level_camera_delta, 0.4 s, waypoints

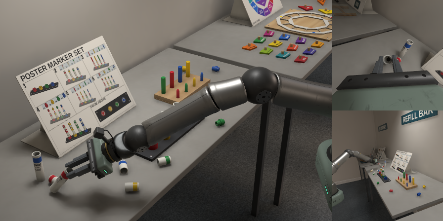R -287 841 1097, -90 43 -8, -22 -30 93, 24. Base. Camera 1712, -1 51 86, 100 1 0

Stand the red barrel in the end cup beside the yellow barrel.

R514500517500500500476 B500500500
